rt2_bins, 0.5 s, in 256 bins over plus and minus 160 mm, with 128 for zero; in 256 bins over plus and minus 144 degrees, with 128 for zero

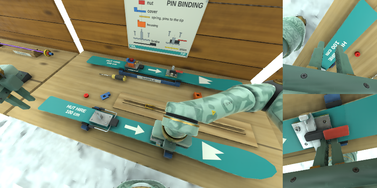R 330 -93 68, -1 -1 -100, -31 -95 1, 8. L 432 403 189, 1 1 -100, 99 10 1, 24. Base. Head 0 49. Camera 222 0 502, 62 0 -78, 0 -100 0

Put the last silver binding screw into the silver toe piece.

0 128 128 128 128 128 128 202 128 128 128 128 128 128 199 128 128 128 128 128
